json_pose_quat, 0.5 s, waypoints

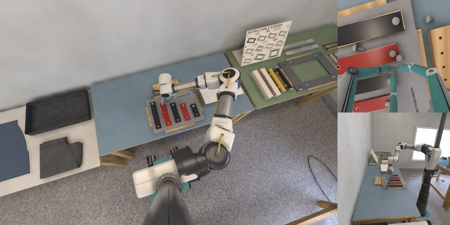R 519 -156 78, 1 -1 -100, 70 -71 1, 12, tips 0 -12 198, 10 7 198, -11 6 198. Base. Camera 30 -25 1140, 34 -11 -93, -30 -95 0
{"arm": {"position": [0.519, -0.156, 0.078], "rotation": [0.003, 0.926, 0.378, 0.002], "gripper": 0.012, "thumb": [0.000, -0.012, 0.198], "index": [0.010, 0.007, 0.198], "middle": [-0.011, 0.006, 0.198]}, "base": [0.000, 0.000, 0.000]}

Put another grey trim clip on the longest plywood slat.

{"arm": {"position": [0.397, -0.071, 0.079], "rotation": [0.001, 0.926, 0.378, 0.000], "gripper": 0.025, "thumb": [0.000, 0.012, 0.188], "index": [-0.020, -0.012, 0.182], "middle": [0.019, -0.012, 0.182]}}
